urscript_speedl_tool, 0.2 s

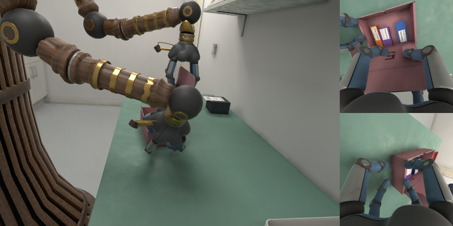R 0 342 647, -18 70 69, 55 -51 66, 65, tips 0 -42 179, 43 1 179, 1 42 179, -42 0 178. L 63 197 836, -1 100 -1, -73 -1 68, 62, tips 0 39 178, 41 -1 179, 6 -43 179, -42 0 179. Base. Camera 1266, 3 36 93, 100 -9 0

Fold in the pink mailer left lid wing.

speedl(in_tool([0.000, 0.000, 0.000, 0.00, 0.00, 0.00]), a=5) # right
rq_move(166) # right
set_thumb([0.000, 0.000, 0.000]) # right
set_index([0.000, 0.000, 0.000]) # right
set_middle([0.000, 0.000, 0.000]) # right
set_ring([0.000, 0.000, 0.000]) # right
speedl(in_tool([0.000, -0.004, -0.067, -0.01, 0.01, -0.64]), a=5) # left
rq_move(176) # left
set_thumb([0.000, 0.005, 0.004]) # left
set_index([0.000, 0.000, 0.000]) # left
set_middle([-0.011, 0.002, 0.001]) # left
set_ring([0.000, 0.000, 0.000]) # left
set_base([0.000, 0.000, 0.00])
